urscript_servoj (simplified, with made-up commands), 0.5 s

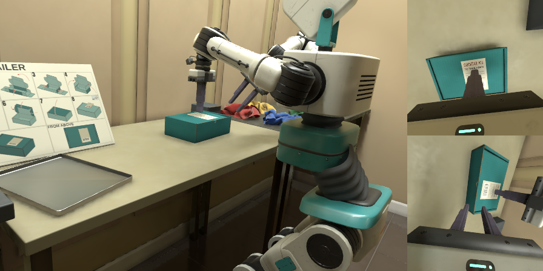R joints 119 27 -99 132 -104 83 13, 417 -58 140, 59 5 -81, 81 6 59, 39. L joints 108 0 -107 52 -66 88 54, 558 4 103, 0 0 -100, 8 -100 0, 0. Torso joints 253. Base. Camera -286 968 334, 62 -74 -26, -75 -66 8
right: servoj([2.0717, 0.4643, -1.7289, 2.3079, -1.8166, 1.4415, 0.2291])
right: rq_move(178)
left: servoj([1.8764, -0.0086, -1.8694, 0.9051, -1.1480, 1.5336, 0.9423])
left: rq_move(255)
set_torso([0.253])
set_base([0.000, 0.000, 0.0000])

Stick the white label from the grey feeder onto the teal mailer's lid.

right: servoj([2.0974, 0.7868, -1.7061, 2.3047, -1.6590, 1.4270, -0.1149])
right: rq_move(143)
left: servoj([1.9224, 0.0987, -1.8632, 1.2318, -1.1523, 1.4617, 1.1400])
set_torso([0.254])
set_base([0.000, 0.000, 0.0002])
